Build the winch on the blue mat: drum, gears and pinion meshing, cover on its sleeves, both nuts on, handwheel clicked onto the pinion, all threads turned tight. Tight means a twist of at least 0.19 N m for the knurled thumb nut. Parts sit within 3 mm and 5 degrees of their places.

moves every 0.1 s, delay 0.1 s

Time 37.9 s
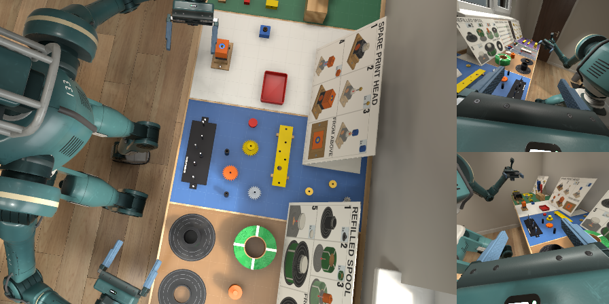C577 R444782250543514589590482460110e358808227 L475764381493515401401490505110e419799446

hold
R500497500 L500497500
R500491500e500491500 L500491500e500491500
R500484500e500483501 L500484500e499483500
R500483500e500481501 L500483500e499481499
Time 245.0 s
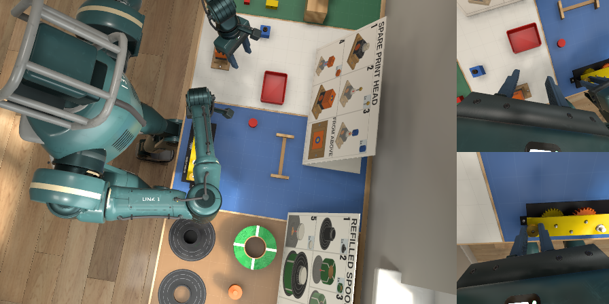C577 R481828351500600500493500400022e486759278 L512801393527594479437500422053e453746466

R499500501501557500500
R499500501500557500500
R499500501500556500500e498508499
R499500501501556500500
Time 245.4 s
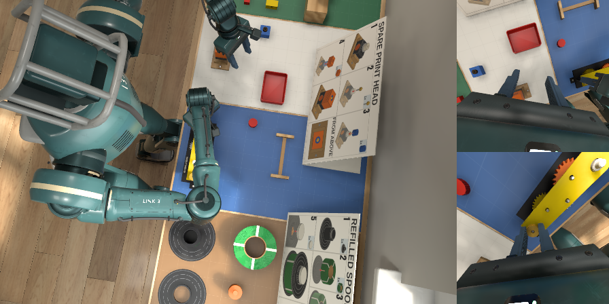C577 R481828351500600499421500438022e485762277 L512800393527594479437500422053e453747466

R500500501501556500500
R500500501500556500500
R500500501500556500500
R500500501500556500500
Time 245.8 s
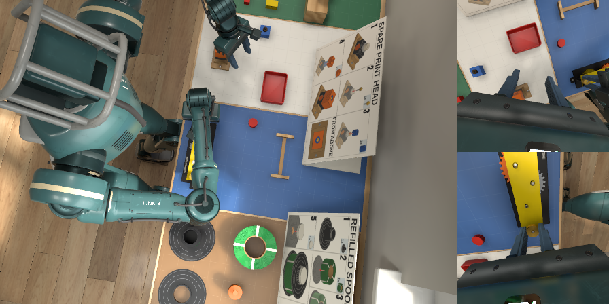C577 R481828351500600500401500517022e484767277 L512800393527594479437500422053e453747466

R500500501500556499500e496511500
R500500501500554499500
R500500501500541500500
R500500501500527500500
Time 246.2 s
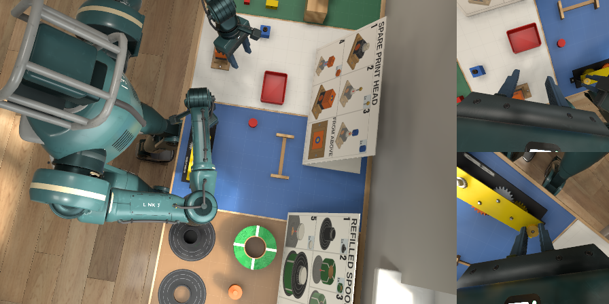C577 R481828351500600500445500583022e482772276 L512800393527594479437500422053e453746466

R500500501500520500500
R500500501500519500500
R500500501500518500500
R500500501500521500500e499503500
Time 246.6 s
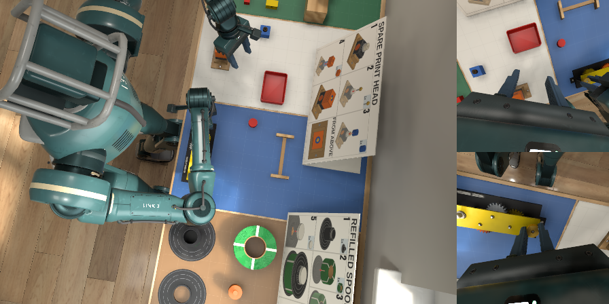C577 R481828351500600500477500597022e481775277 L512800393527594479437500422053e453746466

R500500500500534500500
R500501500500545499500
R500501500500539499500
R500501500500527500500
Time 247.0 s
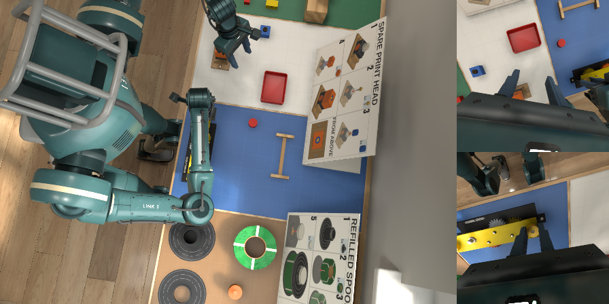C577 R481828351500600500525500597022e479779277 L512800393527594479437500422053e453747466

R500501500500520500500
R500501500500518500500
R500501500500518500500
R500501500500521500500e498504500
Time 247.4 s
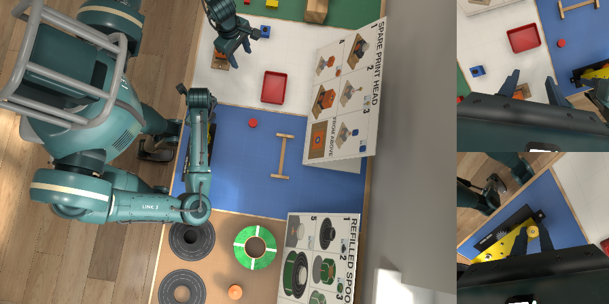C577 R481828351500600500556500583022e477782277 L512800393527594479437500422053e453747466

R500501500500534500500
R500501500500544500500
R500501500500532500500
hold
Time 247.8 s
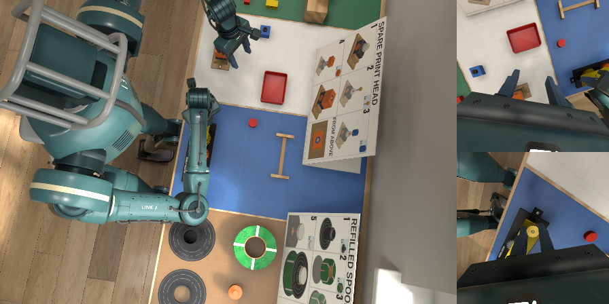C577 R481828351500600500588500547022e475786278 L512801393527594479437500422053e453747466

hold
R499501500500500500500
hold
hold
R499501500500500500511
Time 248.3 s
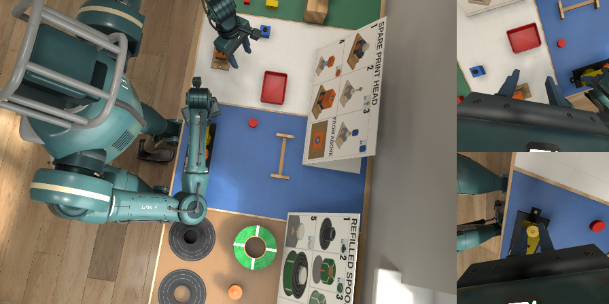C577 R481828351500600500593500537022e474787278 L512800393527594479437500422053e453747466

hold
R500500500
hold
R501500500500496500500
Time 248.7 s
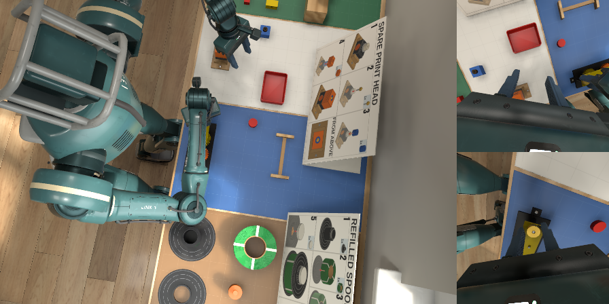C577 R481829351500600500593500537033e474787278 L512800393527594479437500422053e453747466

R500500500500476500500
R500500500500456500500e510484496
R500499500500446500500
R500500500500444500500
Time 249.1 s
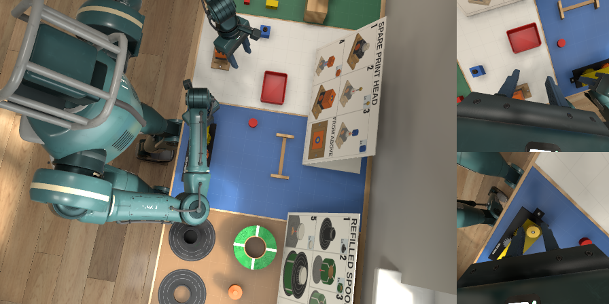C577 R481829351500600500568500573033e476784277 L512801393527594479437500422053e453747466

R500500500500444500500
R500500500500444500500
R501499500500444501500e508482499
R500500500500444501500
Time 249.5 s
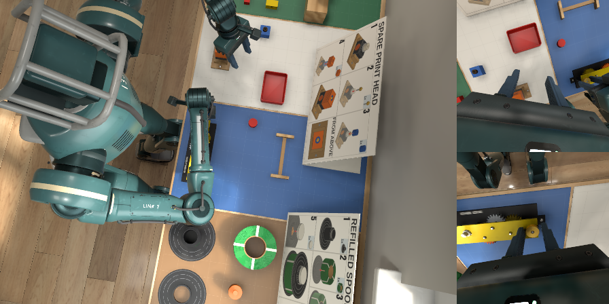C577 R481829351500600500492500600033e480777277 L512800393527594479437500422053e453747466

R500500500500444500500
R500500500500443500500
R500500500500443500500
R500500500500444500500e505484501
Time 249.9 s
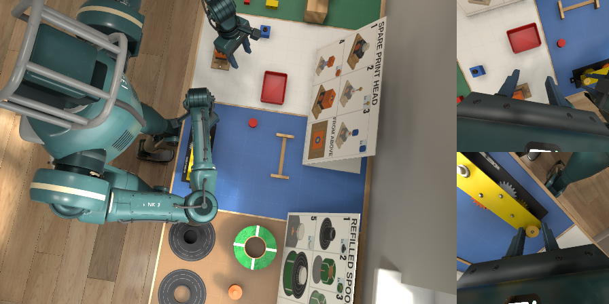C577 R481829351500600500420500561033e483771276 L512800393527594479437500422053e453747466

R500499500500444500500
R500499500500444500500
R500500500500444500500
R500500500500444500500
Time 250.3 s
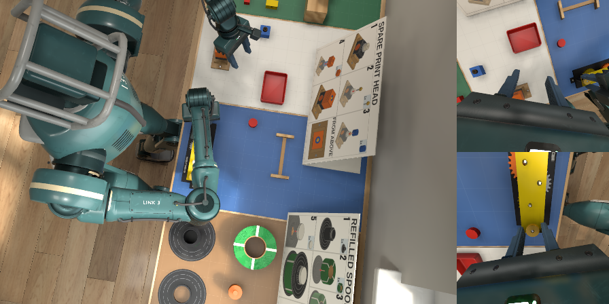C577 R481828351500600500402500482033e484765277 L512801393527594479437500422053e453746466

R500500500500444500500
R500500501500444500500
R500500500500443500500
R500500500500443500500e503487503
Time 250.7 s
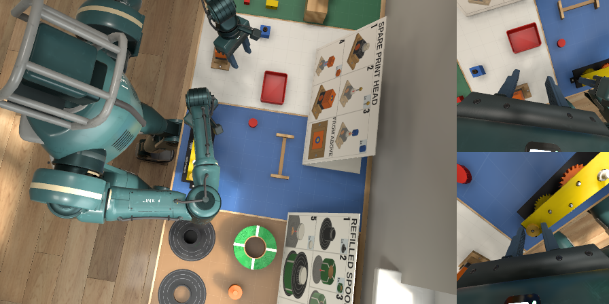C577 R481829352500600500447500415033e485761278 L512800393527594479437500422053e453746466

R501500500500444500500
R500500500500444500500
R500500500500444500500
R500500500500444500500
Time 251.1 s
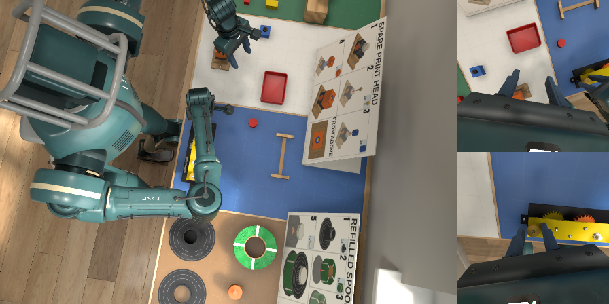C577 R481829351500600500527500404033e486757279 L512800393527594479437500422053e453747466

R500500500500444500500
R500500500500447500500e501491502
R500500500500467500500
R500500500500488500500
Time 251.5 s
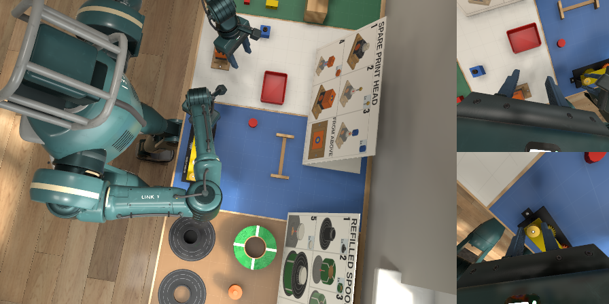C577 R481829351500600500587500450033e487754279 L512800393527594479437500422053e453747466

R500500500
R500500500500500500482
hold
hold
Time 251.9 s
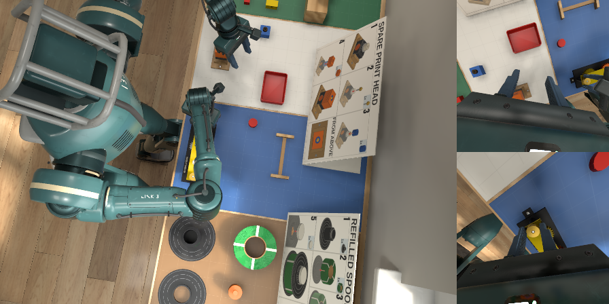C577 R481829351500600500589500454024e487753280 L512801393527594479437500422053e453747466

hold
hold
R500500500500500500492
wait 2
R500500500500523500500
R500500500500546500500
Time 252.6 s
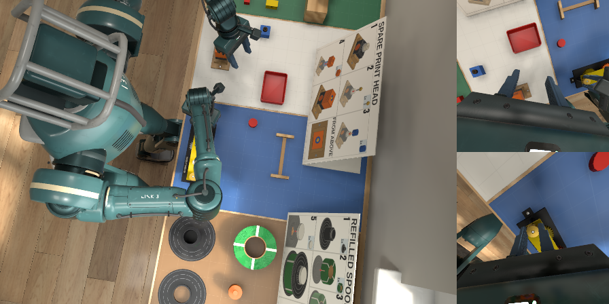C577 R481829351500600500587500451022e487753280 L512800393527594479437500422053e453747466

R500500500500556500500
R500500500500557500500
R499500500500556500500e499506498
R499500500500556500500
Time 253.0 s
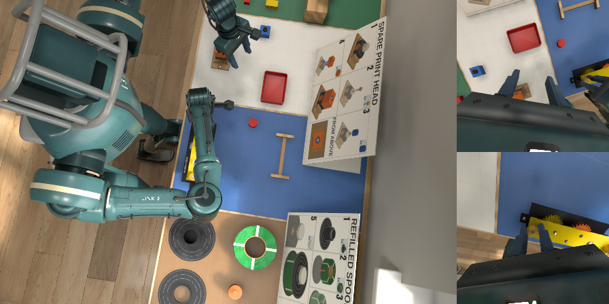C577 R481829351500600500524500403022e486757279 L512800393527594479437500422053e453747466

R499500501500556500500
R499500501500556500500
R499500501500557500500
R499500501500557500500e498508499
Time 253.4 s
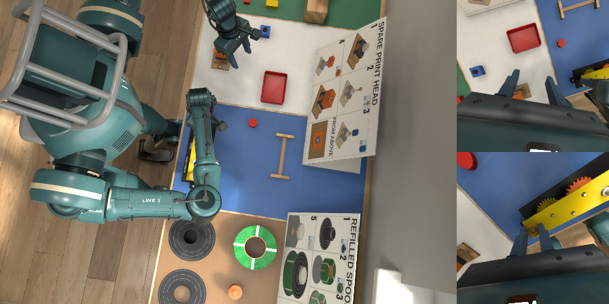C577 R481829351500600500445500417022e486760278 L512800393527594479437500422053e453747466

R499500501500556500500
R499500501500556500500
R500500501500556500500
R500500501500556500500e497511499
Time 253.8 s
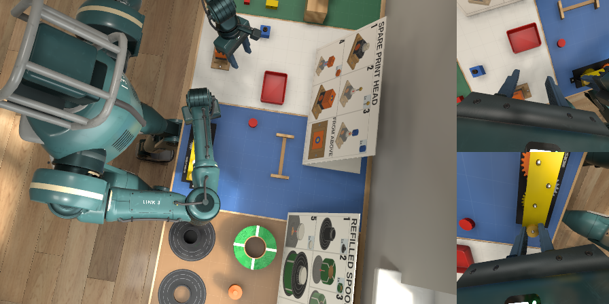C577 R481829351500600500401500485022e485764277 L512801393527594479437500422053e453746466

R500500501500556500500
R500500501500557500500
R500500501500557499500
R500500501500556499500e496511500
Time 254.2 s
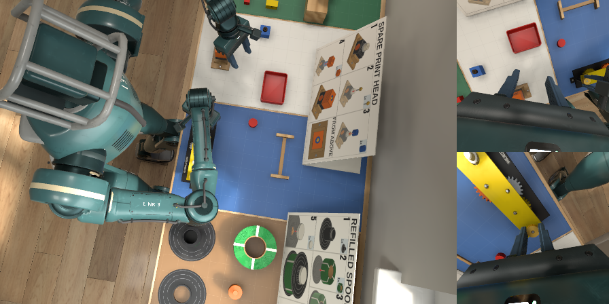C577 R481829351500600500423500564022e483769276 L512800393527594479437500422053e453746466

R500500501500556500500
R500500501500556500500
R500500501500556500500
R500500501500557500500e494514501
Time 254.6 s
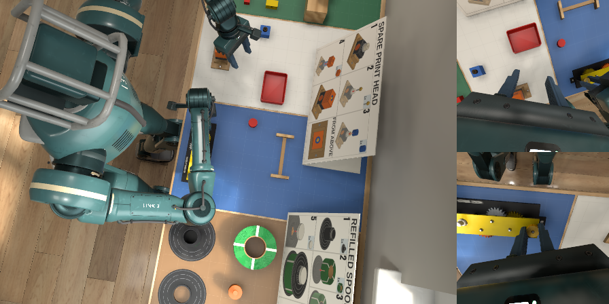C577 R481829351500600500495500600022e481775276 L512800393527594479437500422053e453746466

R500500500500557500500
R500501500500553500500
R500501500500541500500
R500501500500527500500
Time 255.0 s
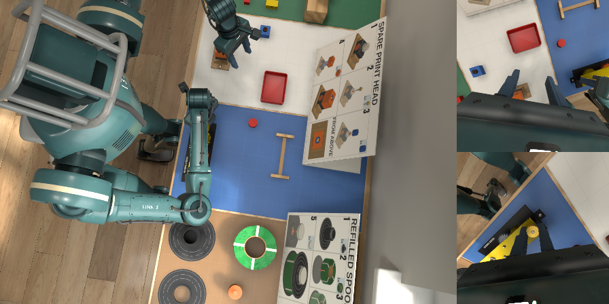C577 R481829351500600500567500574022e478782277 L512800393527594479437500422053e453747466

R500501500500520500500
R500501500500519500500
R500501500500519500500
R500501500500517500500
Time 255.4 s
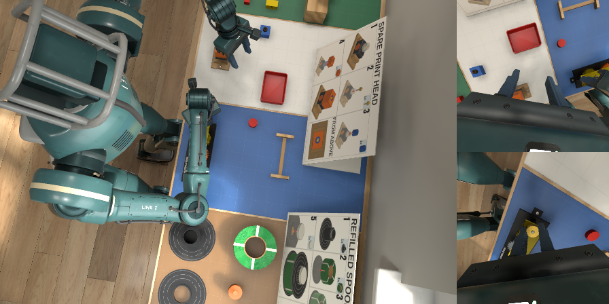C577 R481829351500600500587500549022e476785277 L512800393527594479437500422053e453747466

R500501500500510500500e500500500
hold
hold
R500501500500500500511
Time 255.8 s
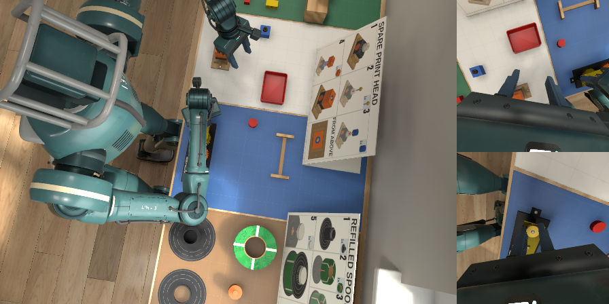C577 R481829351500600500593500538022e475786278 L512800393527594479437500422053e453747466

hold
R500500500
hold
R500499500500496500500
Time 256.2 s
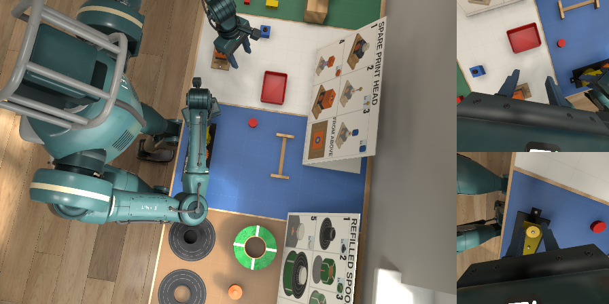C577 R481829351500600500593500538033e475786278 L512800393527594479437500422053e453747466

R500500500500477500500
R500500500500456500500
R500500500500446500500
R500500500500444500500
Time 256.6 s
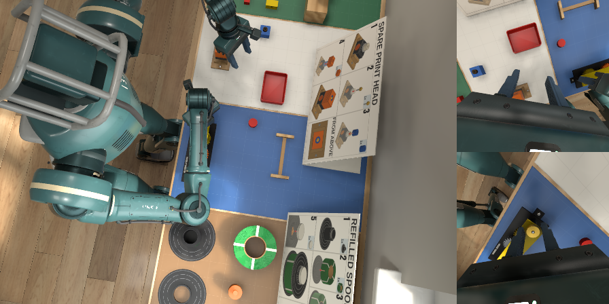C577 R481829351500600500568500573033e477784277 L512800393527594479437500422053e453747466

R500500500500444500500e509481498
R500500500500444500500
R500500500500444500500
R500500500500443500500
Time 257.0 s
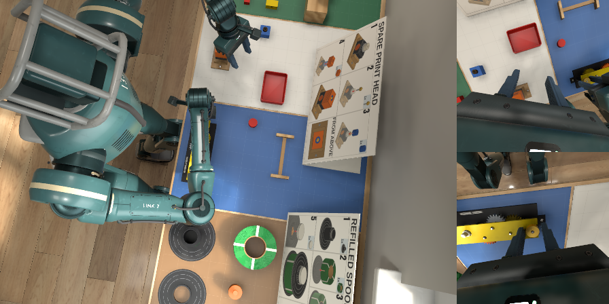C577 R481829351500600500492500600033e480776277 L512800393527594479437500422053e453746466

R500499500500443500500
R500500500500444500500
R500500500500444501500e506484501
R501500500500444500500
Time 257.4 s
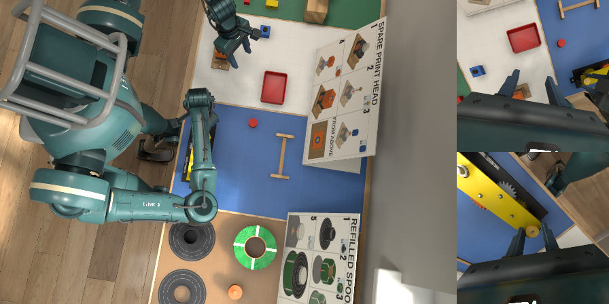C577 R481829351500600500421500561033e483771276 L512801393527594479437500422053e453746466

R501499500500444500500
R499500500500444500500
R500500500500444500500
R500500500500444500500
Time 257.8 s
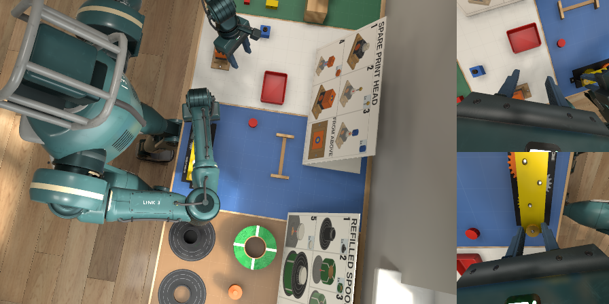C577 R481829351500600500402500482033e484765277 L512800393527594479437500422053e453747466

R500500501500444500500
R500500500500444500500e503487503
R500500500500443500500
R500499500500443500500
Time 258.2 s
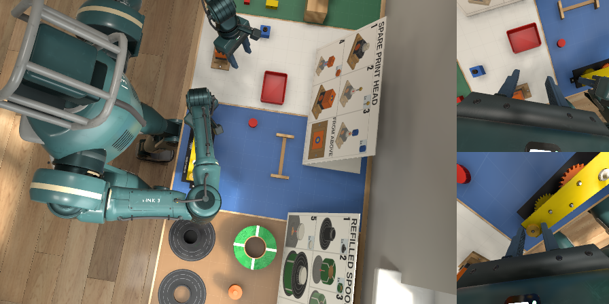C577 R481829351500600500447500415033e486760278 L512801393527594479437500422053e453747466

R500500500500444500500
R501500500500444500500
R500500500500444500500
R500500500500444500500e501491502
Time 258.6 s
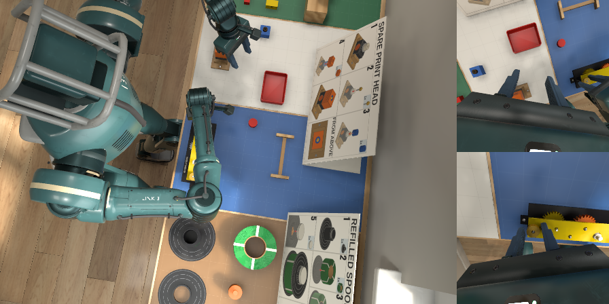C577 R481829351500600500527500404033e486757279 L512800393527594479437500422053e453747466

R500500500500444500500
R500500500500447500500
R500500500500466500500
hold
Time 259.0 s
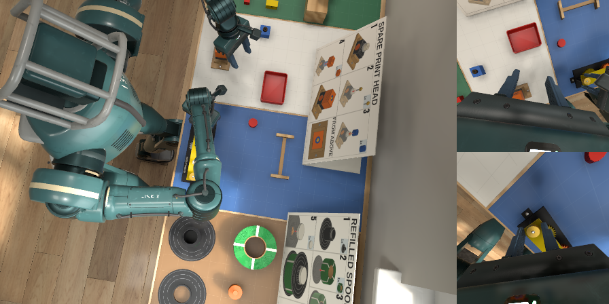C577 R481829351500600500587500450033e487754280 L512801393527594479437500422053e453746466

hold
R500500500500500500481
hold
hold
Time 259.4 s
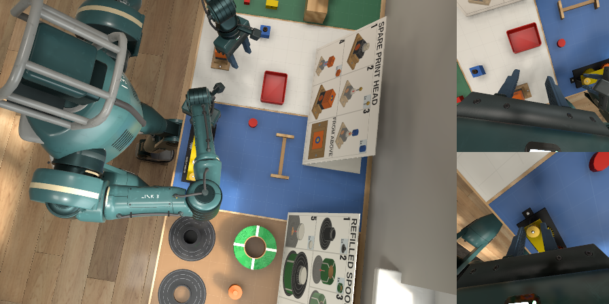C577 R481829351500600500589500454026e487753280 L512800393527594479437500422053e453746466

hold
hold
hold
R500500500500522500500
R500500500500545500500e500503498
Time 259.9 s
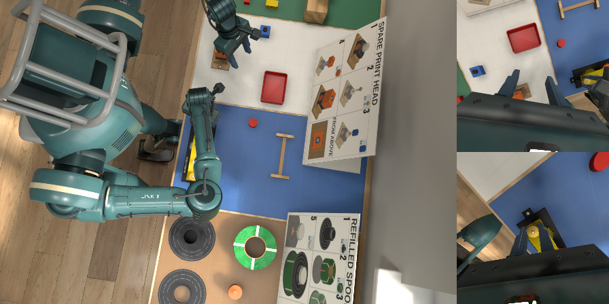C577 R481829351500600500587500451022e487753280 L512800393527594479437500422053e453746466

R499500500500553500500
R499500500500553500500
R499500500500553500500
R499500500500554500500
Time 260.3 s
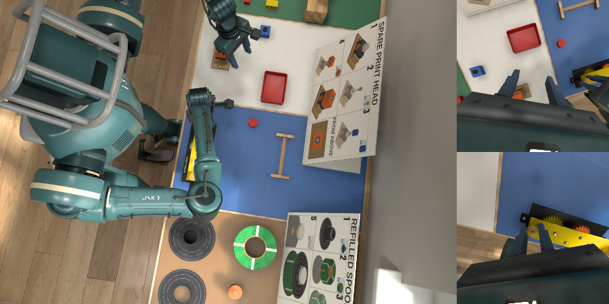C577 R481829351500600500528500404022e486756279 L512800393527594479437500422053e453747466

R499500501500554500500e499506499
R499500501500553500500
R499500501500553500500
R499500501500554499500
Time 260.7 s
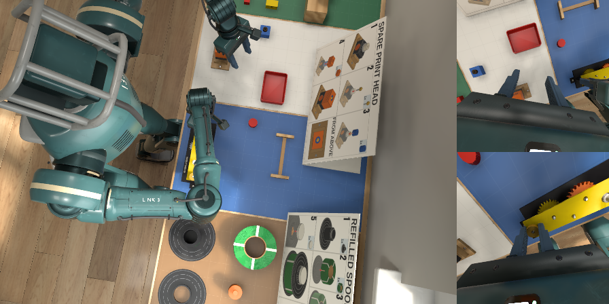C577 R481829351500600500451500413022e486759278 L512800393527594479437500422053e453747466

R499500501500554500500
R499500501501553500500e498508499
R499500501501553500500
R499501501501552500500
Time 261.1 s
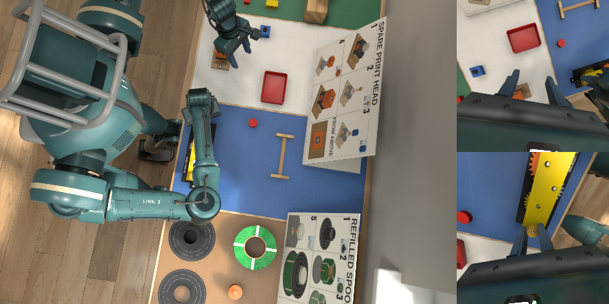C577 R481829351500600500404500473022e485763277 L512800393527594479437500422053e453747466

R500500501500543500500
R500500502500533500500
R500500501500528500500
R500500501501528500500
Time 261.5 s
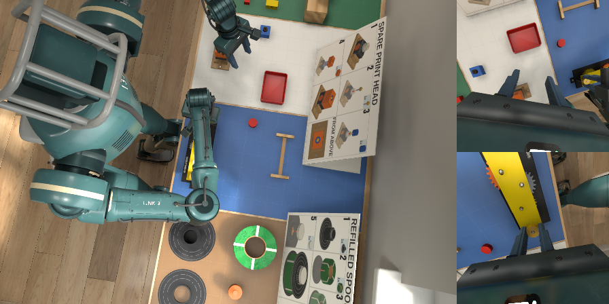C577 R481829351500600499405500532022e484767277 L512800393527594479437500422053e453747466

R500500501501528500500
R500500501500526500500e499503500
R500500501500520500500
R500500501500513500500
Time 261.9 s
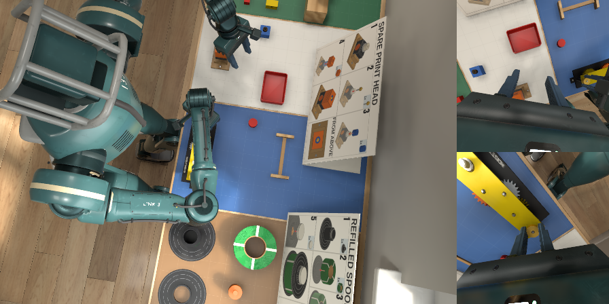C577 R481829351500600500424500565022e483769277 L512800393527594479437500422053e453747466

R500500501500510499500
R500500501500509499500
R500500500500497500500
R500500500500494501500
